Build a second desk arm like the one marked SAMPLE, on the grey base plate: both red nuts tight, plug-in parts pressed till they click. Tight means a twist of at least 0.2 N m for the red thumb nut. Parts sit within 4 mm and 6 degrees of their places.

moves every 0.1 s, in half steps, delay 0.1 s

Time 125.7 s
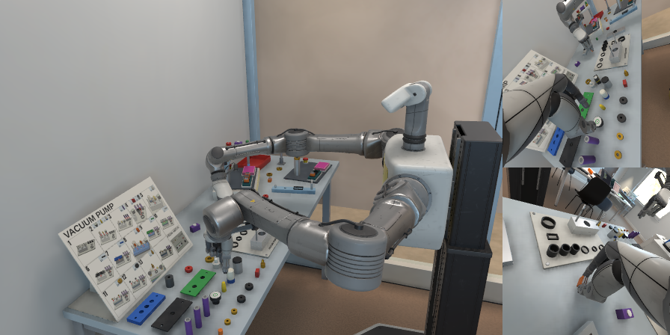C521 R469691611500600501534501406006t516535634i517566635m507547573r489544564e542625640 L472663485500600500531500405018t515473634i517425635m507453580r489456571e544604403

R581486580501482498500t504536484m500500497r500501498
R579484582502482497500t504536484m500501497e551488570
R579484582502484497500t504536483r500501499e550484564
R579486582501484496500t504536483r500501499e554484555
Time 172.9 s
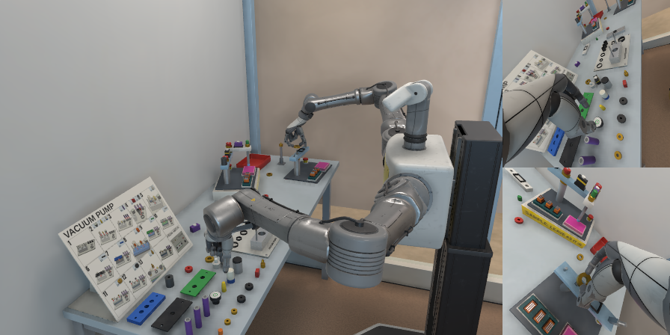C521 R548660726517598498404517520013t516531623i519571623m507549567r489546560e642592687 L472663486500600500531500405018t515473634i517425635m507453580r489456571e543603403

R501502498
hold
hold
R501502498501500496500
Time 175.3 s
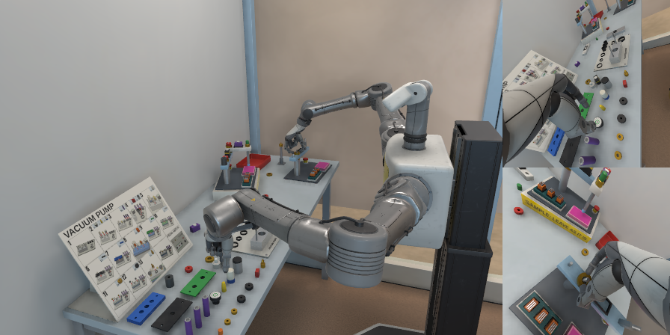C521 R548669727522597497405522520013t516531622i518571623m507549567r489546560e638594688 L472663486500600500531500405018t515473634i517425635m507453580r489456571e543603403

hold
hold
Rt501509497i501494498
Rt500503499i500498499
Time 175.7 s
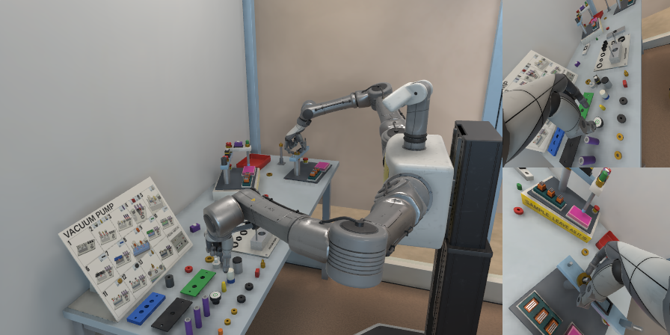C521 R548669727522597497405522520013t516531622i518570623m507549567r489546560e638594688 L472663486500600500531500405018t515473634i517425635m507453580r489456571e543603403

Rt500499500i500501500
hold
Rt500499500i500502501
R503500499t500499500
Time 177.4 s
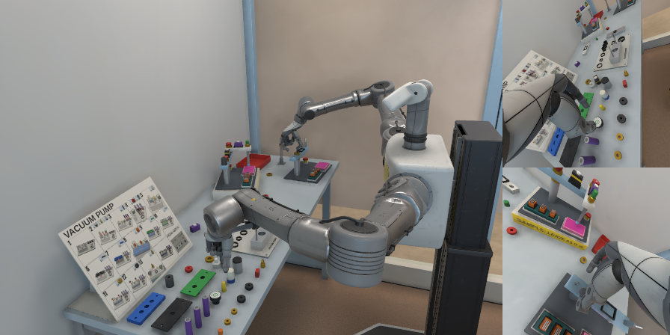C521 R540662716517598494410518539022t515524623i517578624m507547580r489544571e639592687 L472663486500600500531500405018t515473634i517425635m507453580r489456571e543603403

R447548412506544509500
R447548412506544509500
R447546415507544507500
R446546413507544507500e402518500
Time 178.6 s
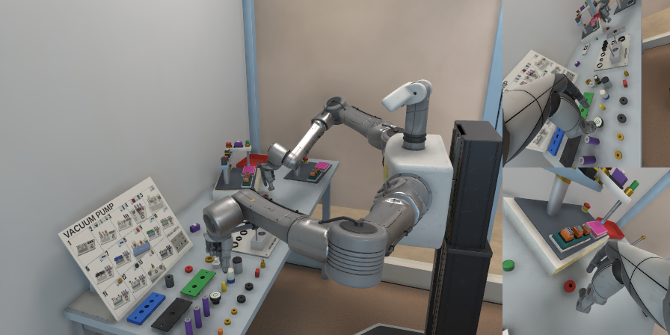C521 R508690667501600501471499596022t515524623i517578624m507547580r489544571e588606683 L472663486500600500531500405018t515473634i517425635m507453580r489456571e543603403

R496502492e483508493
R499500497500502500500e491504496
hold
hold
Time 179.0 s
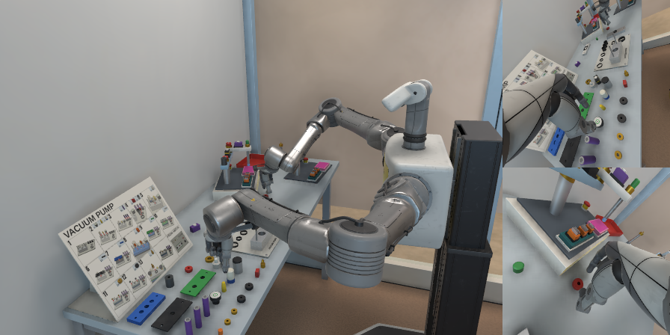C521 R506691664500600502476498597022t515524623i517578624m507547580r489544571e584607681 L472663485500600500531500405018t515473634i517425635m507453580r489456571e543603403

hold
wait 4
R503500502
hold
hold
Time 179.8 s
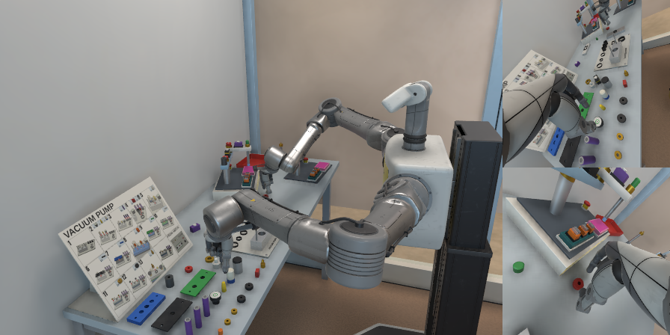C521 R506691664500600502476498597022t515524623i517578624m507547580r489544571e584607681 L472663485500600500531500405018t515473634i517425635m507453580r489456571e543603403

hold
R503508499
R501518498
R500530500
R500534500
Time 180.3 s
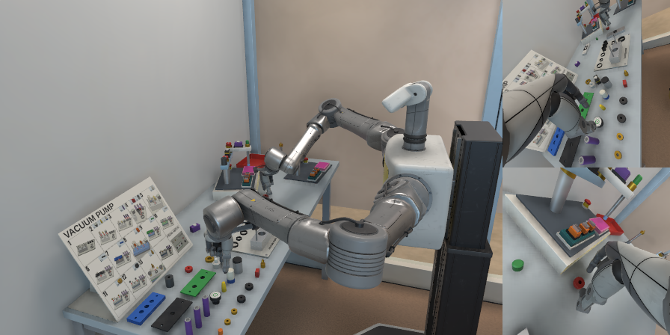C521 R506693664500600502476498597022t515524623i517578624m507547580r489544571e583609681 L472663485500600500531500405018t515473634i517425635m507453580r489456571e543603403

R502530501
R502518501
hold
R503502499
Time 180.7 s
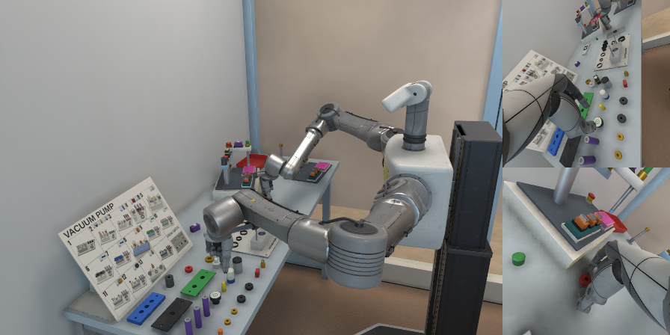C521 R506699664500600502476498597022t515524623i517578624m507547580r489544571e582612681 L472663486500600500531500405018t515473634i517425635m507453580r489456571e543603403

hold
hold
hold
Rt501504500i501496500
Rt501505500i501495500
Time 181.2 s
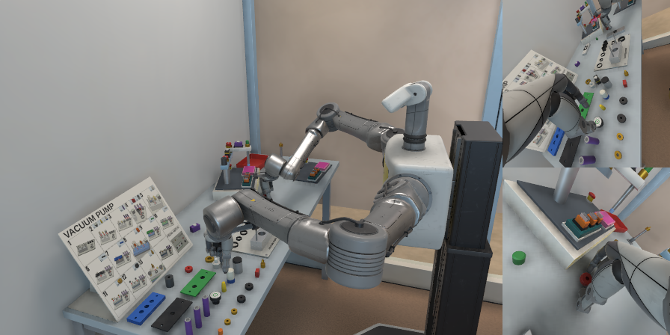C521 R506700664500600502476498597022t515524623i517577624m507547580r489544571e582613681 L472663485500600500531500405018t515473634i517425635m507453580r489456571e543603403

Rt501505500i501495500
Rt501505500i500495500
Rt501505500i500495500
Rt501505500i500495500
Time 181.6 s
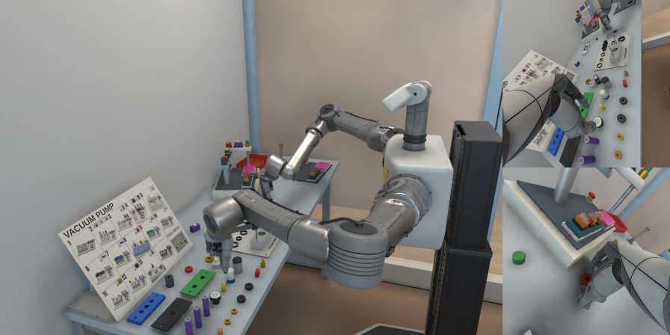C521 R506700664500600502476498597013t516530623i518571624m507547580r489544571e582613681 L472663485500600500531500405018t515473634i517425635m507453580r489456571e543603403

Rt500503499i500498499
Rt500505498i501495497m500500497r500500498
Rt501508497i502492496r500500497
Rt500508498m500500496r500500497
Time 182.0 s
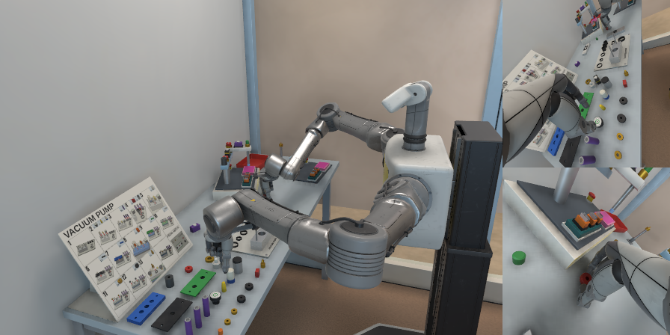C521 R506700664500600502476498597011t517532622i518571623m507547579r489544570e582613681 L472663485500600500531500405018t515473634i517425635m507453580r489456571e543603403

R502492501t500508498m500500497r500500497
R503480502t501508498m500500497r500500497
R512464514499498502500t500507498m500500497r500500497
R526452535499494502500
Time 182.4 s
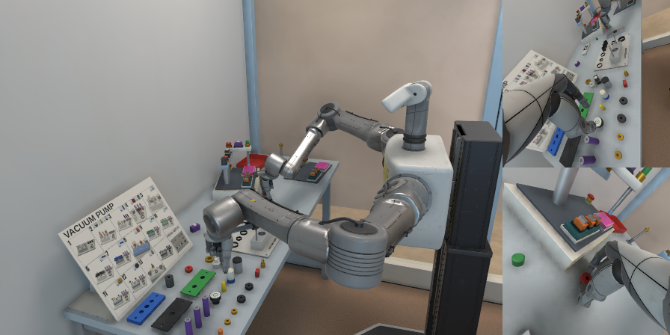C521 R506697665500600502476498597010t517532622i519570623m507547575r489544566e583612681 L472663485500600500531500405018t515473634i517425635m507453580r489456571e543603403

R540444557500490500500t500507498m500500497r500501497e568460525
R550440571500488500500e582458525
R556440580500488500500t500507498m500500497r500501497e595462525
R558442582500488500500e598466520
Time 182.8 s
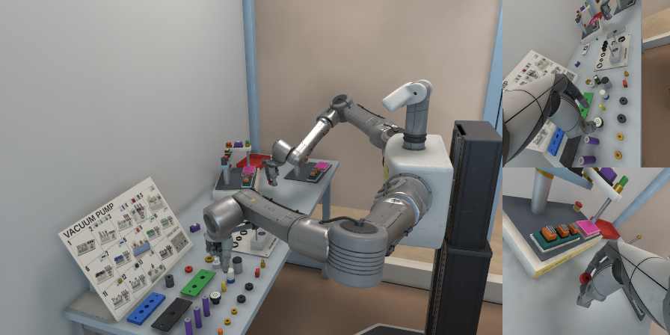C521 R514686677500600502469498595010t517532622i519570623m507547571r489545562e597604686 L472663486500600500531500405018t515473634i517425635m507453580r489456571e543603403

R556442580500488500500t501507498i501492497m500501497r500501498
R556442580500488500500
R558440582500488500500
R558440582500488500500
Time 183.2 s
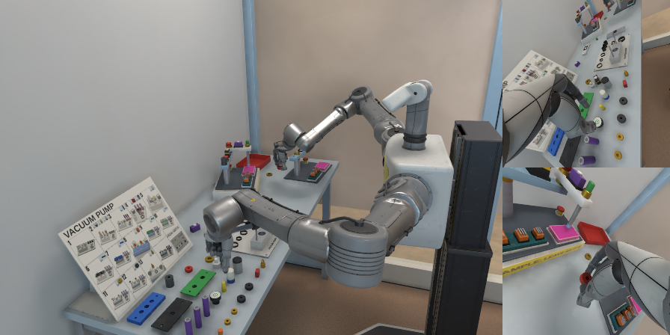C521 R526674694500600502460498592010t517532622i518570623m507548568r489546560e618597689 L472663486500600500531500405018t515473634i517425635m507453580r489456571e543603403

R558444582500488500500
R559450583500488500500
R558458584502486501500
R558468582502488501500
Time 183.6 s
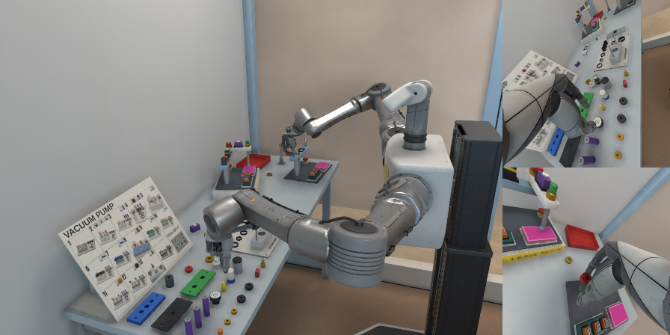C521 R538663711500600501452499588010t517532622i518570623m507548568r489546560e637594688 L472663486500600500531500405018t515473634i517425635m507453580r489456571e543603403

R552482573500490500500
R540494557500492500500
R527504538502494501500
R515510517
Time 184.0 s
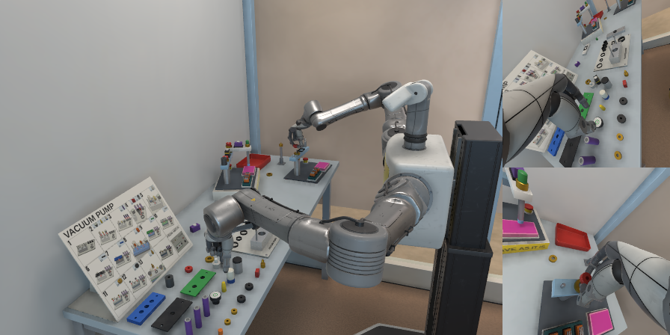C521 R547660724500600501446499584010t517532622i518570623m507548568r489546560e648593686 L472663486500600500531500405018t515473634i517425635m507453580r489456571e543603403

R505510503
R501506498500500500500
hold
R502500497
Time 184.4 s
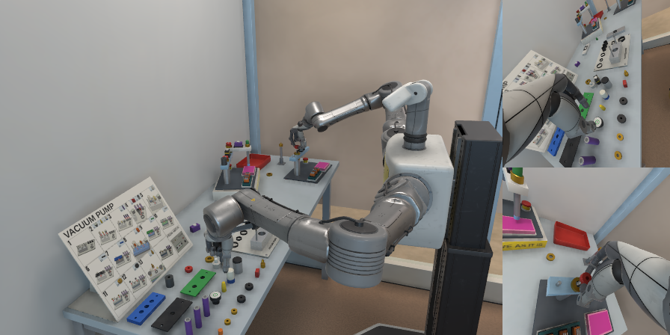C521 R549662727499600502445498583010t517532622i518570623m507548568r489546560e650593686 L472663486500600500531500405018t515473634i517425635m507453580r489456571e543603403

hold
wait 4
R499498497
hold
hold
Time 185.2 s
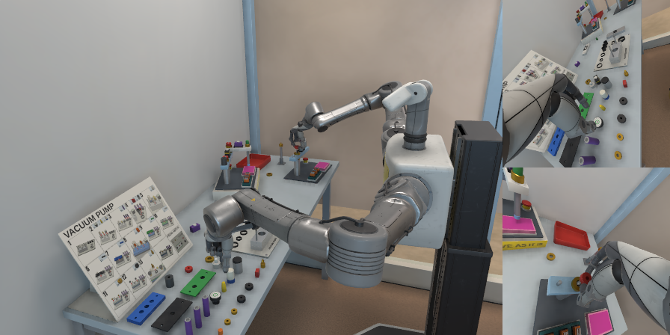C521 R549663727499600502445498583010t517532622i518570623m507548568r489546560e649593686 L472663486500600500531500405018t515473634i517425635m507453580r489456571e543603403

hold
R501502498501500498500
R501506498502500497500
R501512498
R501512498
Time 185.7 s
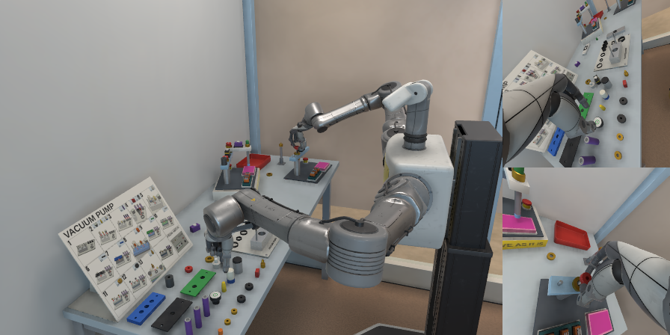C521 R548663726500600502445498583010t517532622i518570623m507548568r489546560e649593686 L472663486500600500531500405018t515473634i517425635m507453580r489456571e543603403

R503512499
R503514499
hold
R501502498
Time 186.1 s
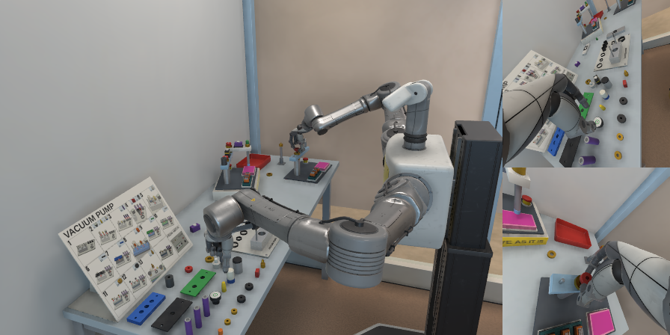C521 R548666727501600503445498583010t517532622i518570623m507548568r489546560e648594686 L472663486500600500531500405018t515473634i517425635m507453580r489456571e543603403

hold
hold
R502498497500544500500
R501498496499588502500e433502512
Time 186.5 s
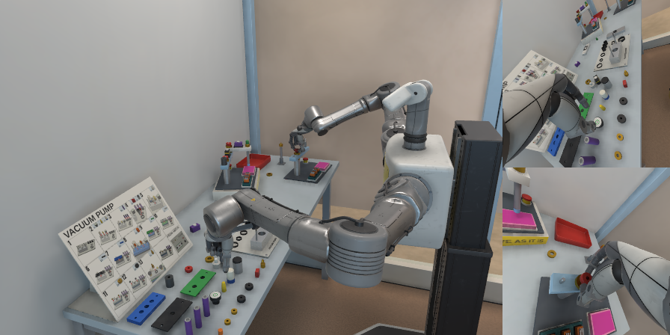C521 R549667727501600502447498585010t517533622i518570623m507548568r489546560e648594686 L472663486500600500531500405018t515473634i517425635m507453580r489456571e543603403

R499498494502610501500
R499496494502612501500
R501498496503612499500
R501498496503612499500e386504499
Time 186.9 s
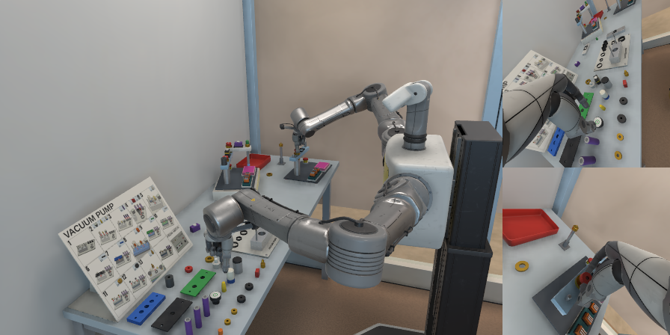C521 R548667726500600501522499598010t517533622i518570623m507548568r489546560e633595689 L472663486500600500531500405018t515473634i517425635m507453580r489456571e543603403

R501498496503612499500
R501496496503606499500
R501496496501568498500
hold
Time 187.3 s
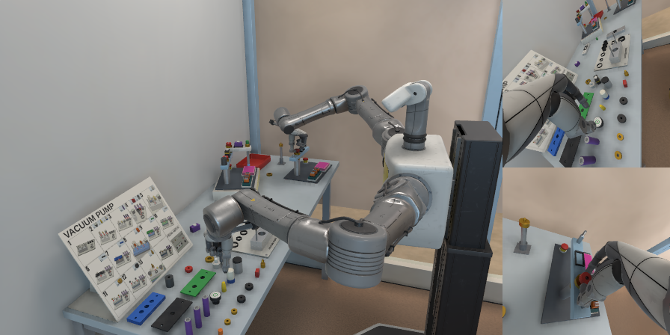C521 R548667726500600503583498556010t517533622i518570623m507548568r489546560e613596688 L472663486500600500531500405018t515473634i517425635m507453580r489456571e543603403

hold
Rt500506499i500493498m500501500r499501500
Rt500505499i500494499r500501500
Rt500502499i500498499m501500500r501500500
Rt500500499i501500500m500499500r501499500
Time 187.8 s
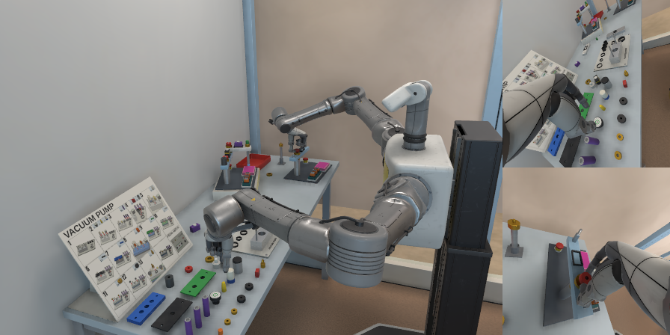C521 R548667726501600502585498553011t517533622i518571624m507549568r489547560e610597688 L472663486500600500531500405018t515473634i517425635m507453580r489456571e543603403

R501498498t500499500i501500500r500499500
R501498498t500499500i500501500
Rt500499500i500501499
Rt500498500i500501499
hold
R500498500
R484496506500494500500
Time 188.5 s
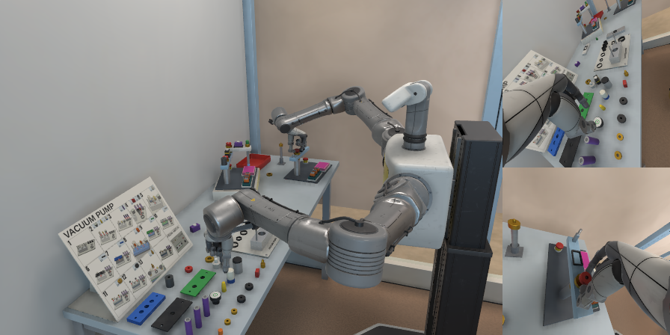C521 R548667726501600503585498553015t516530622i518573623m507548568r489546560e609597688 L472663486500600500531500405018t515473634i517425635m507453580r489456571e543603403

R473494508500488500500
R494496484500484500500i500499500
R525498461502484501500
R544496475499484502500i500495499
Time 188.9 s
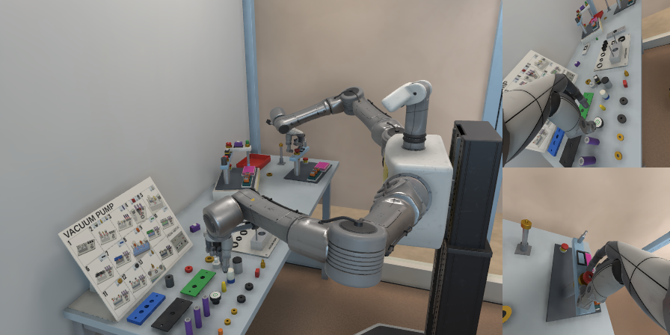C521 R546667725501600503580497559017t516530622i518578624m507548568r489546560e608597688 L472663486500600500531500405018t515473634i517425635m507453580r489456571e543603403

R539496507499484502500i500493498e539488503
R505498538500484500500t500499500i500497499m500500503r500499502e503496499
R468500546500484500500i499500500m500499506r500499506
R456500518500486500500m500500506r500499506
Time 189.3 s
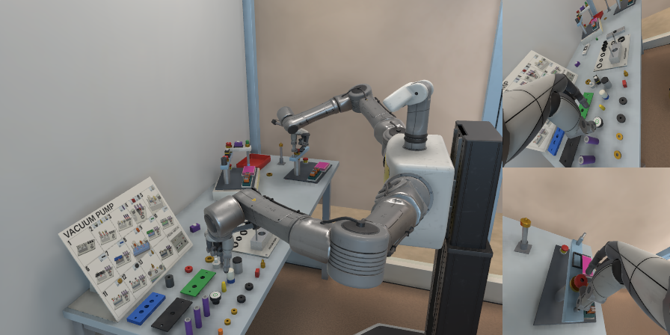C521 R550666727500600502573498569017t516526622i518571622m507547570r489545561e616595688 L473663485500600500532500405018t515473634i517425635m507453580r489456571e543603403

R467500484500486500500i500501501m500500505r500499505
R505496457502484501500i500501501m500500504r500499504
R541496455502484501500m500500504r500499504 L505496496500500500500
R551498482500484500500m500500503
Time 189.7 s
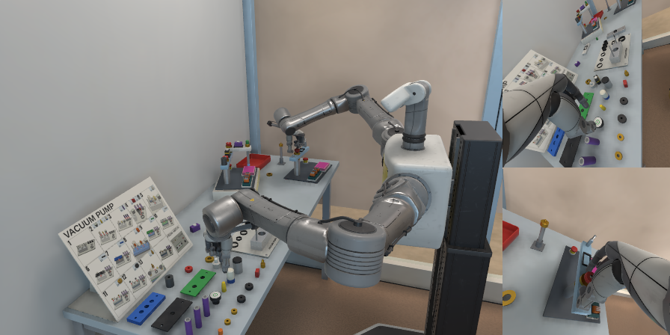C521 R546666725501600503565497576018t516528622i518579625m507547577r489544568e614596688 L472663486500600500531500405018t515473634i517425635m507453580r489456571e543603403

R536498515500484500500i500494498
R495500538500484500500i500498499m500500501
R461500539500484500500m500500501
R453500509500486500500i500501500r500500501
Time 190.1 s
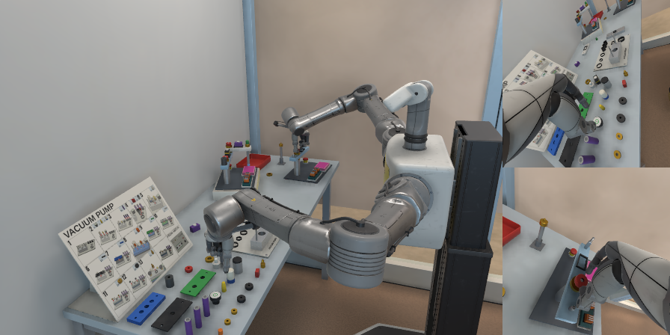C521 R551666727500600503556497583016t516528622i518573623m507547579r489543570e622595689 L473663485500600500531500405018t515473634i517425635m507453580r489456571e543603403

R473498476500486500500m500500501
R514496459501484503500
R550496464501484503500
R553498493500484500500
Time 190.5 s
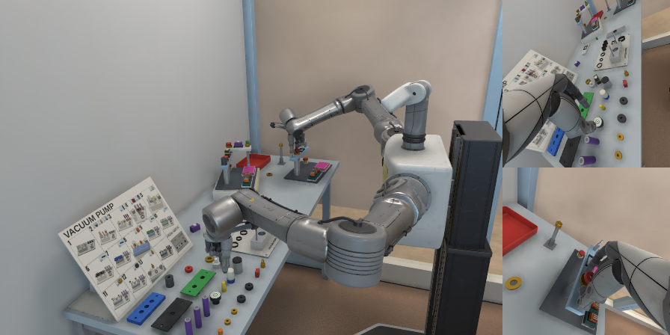C521 R547666724500600503546497589019t516528622i518579624m507547580r489543571e621596689 L472663486500600500531500405018t515473634i517425635m507453580r489456571e543603403

R530496523500484500500i500494499
R485500539498486499500e488498499
R451502529498486499500i500499500
R452498496500484500500
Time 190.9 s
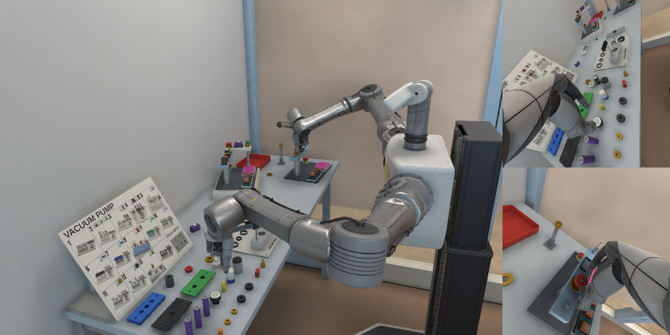C521 R549667728500600502535498594018t516525622i518573623m507547580r489543571e628595689 L473663485500600500531500405018t515473634i517425635m507453580r489456571e543603403

R480500469502484501500
R525496461501484503500
R556496476501486503500 L506496499
R554500506500486500500
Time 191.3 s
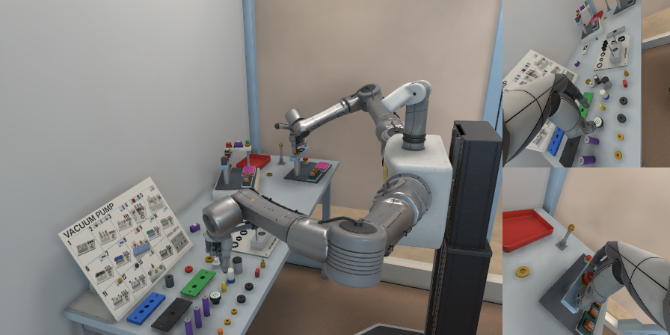C521 R547666724499600503524498597019t516528622i518580625m507547580r489543571e627595689 L472663486500600500531500405018t515473634i517425635m507453580r489456571e543603403

R525498530500484500500i500493498
R477498533500484500500i500498500
R445500516500484500500
R453498484500484500500i500501500
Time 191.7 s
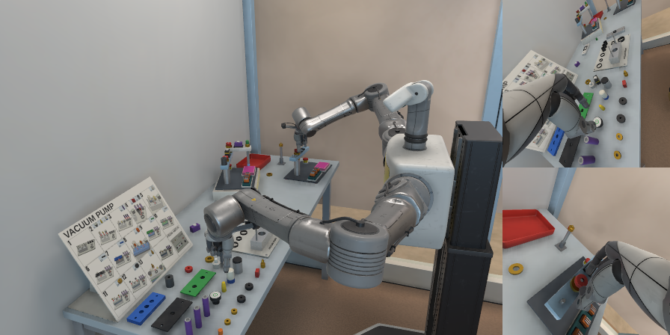C521 R549667728499600502513498599018t516525622i518573623m507547580r489543571e634595689 L473663486500600500531500405018t515473634i517425635m507453580r489456571e543603403

R485498465500486500500
R532496468501486503500
R560496488501484503500
R551500518500484500500
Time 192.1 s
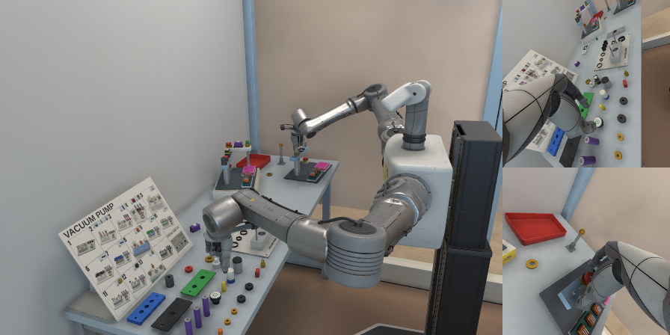C521 R547666724498600503501497600019t516528622i518580625m507547580r489543571e634595689 L472663486500600500531500405018t515473634i517425635m507453580r489456571e543603403

R518498534500486500500i500493499
R470498525500486500500
R442500503500484500500i500499500e455498505
R457500475500484500500
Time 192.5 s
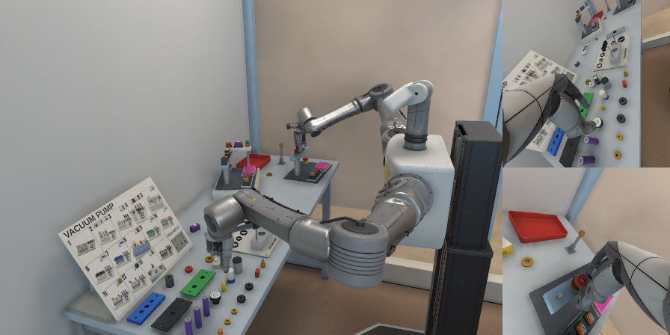C521 R548667728499600502490498599018t516526622i518573623m507547580r489543571e640595688 L473663486500600500531500405018t515473634i517425635m507453580r489456571e543603403

R495498462500484500500
R539496476499484502500
R562496502499484502500
R547500530500486500500
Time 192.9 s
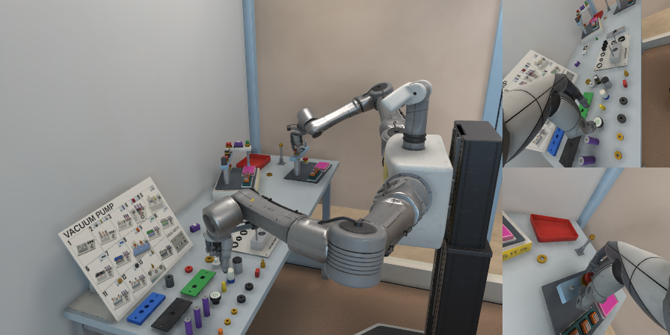C521 R548666724498600502478498598019t516528622i518579625m507547580r489543571e640594688 L472663486500600500531500405018t515473634i517425635m507453580r489456571e543603403

R511498537500486500500i500493498
R466498518500486500500
R444500490500484500500
R465500466502484501500i500500501
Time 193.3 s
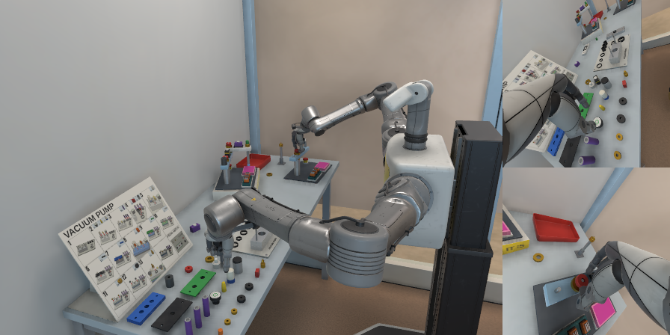C521 R548667728499600501468498595018t516525622i518573623m507547580r489543571e644594687 L473663486500600500531500405018t515473634i517425635m507453580r489456571e543603403

R501498460502486501500
R543496484499486502500
R559496514499484502500
R539500539500484500500
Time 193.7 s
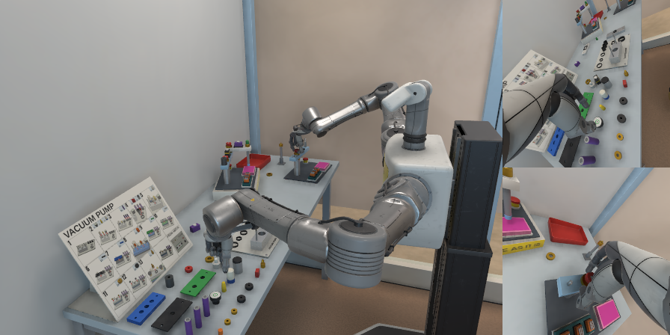C521 R548666724498600501457498590019t516528622i518579626m507547580r489543571e646594687 L472663486500600500531500405018t515473634i517425635m507453580r489456571e543603403

R501500540500486500500i500492497
R463498511500486500500
R446498480500486500500i500500499
R461498475500490500500t500501500
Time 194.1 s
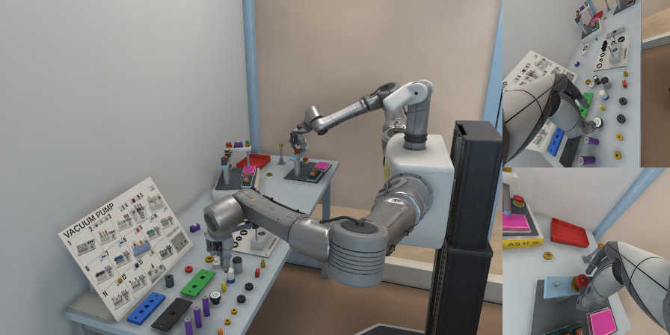C521 R547667728498600501447498585018t515525622i518572623m507547580r489543571e648594686 L473663486500600500531500405018t515473634i517425635m507453580r489456571e543603403

R484498489t501504500i500501501
hold
hold
hold
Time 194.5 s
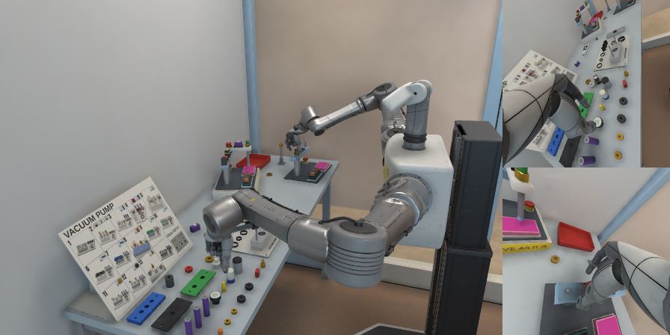C521 R543667726498600501445498583016t516528622i518573624m507547580r489543571e645594687 L472663486500600500531500405018t515473634i517425635m507453580r489456571e543603403

hold
R513498482
R526498469
R546498490
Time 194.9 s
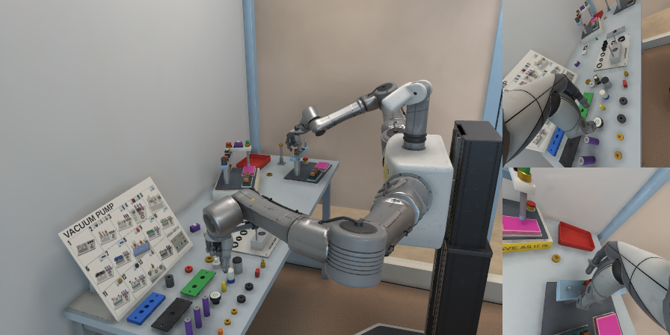C521 R544667725498600501445498583016t516528622i518573624m507547580r489543571e645594687 L472663486500600500531500405018t515473634i517425635m507453580r489456571e543603403

R551498521
R532500542
R500500539i500492498
R463498508i500497499
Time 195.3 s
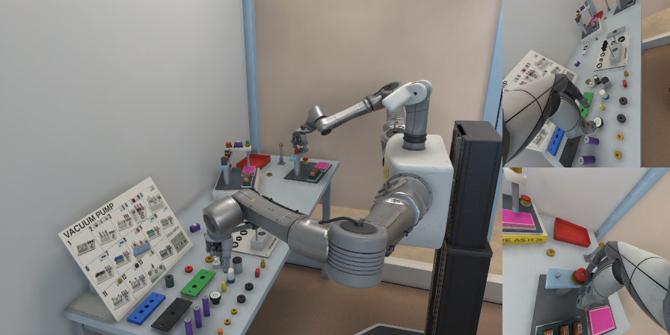C521 R552667727498600501445498583017t516528622i518575624m507547580r489543571e652593685 L472663486500600500531500405018t515473634i517425635m507453580r489456571e543603403

R448498476
R472498456502500501500i500501500
R507498459
R543498491
